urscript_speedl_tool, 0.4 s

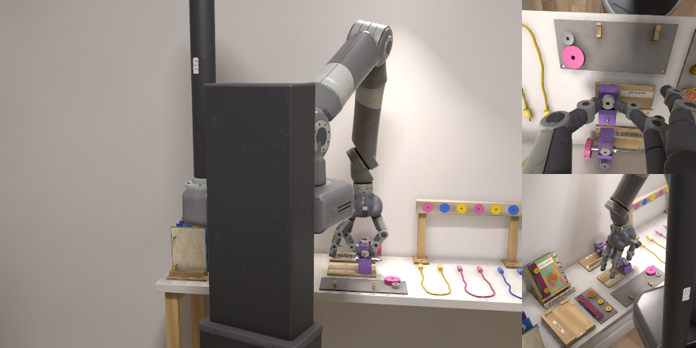R 312 538 1773, 4 100 -1, -98 4 17, 18, tips 0 -23 175, 30 95 176, 0 18 177, -30 95 176. Base. Camera 621, 0 17 99, 100 1 0

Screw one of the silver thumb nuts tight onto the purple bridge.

speedl(in_tool([0.000, 0.000, 0.002, 0.00, 0.00, 0.00]), a=5)
rq_move(250)
set_thumb([0.000, -0.007, 0.003])
set_index([0.000, 0.000, 0.000])
set_middle([0.000, 0.010, 0.006])
set_ring([0.000, 0.000, 0.000])
set_base([0.000, 0.000, 0.000])
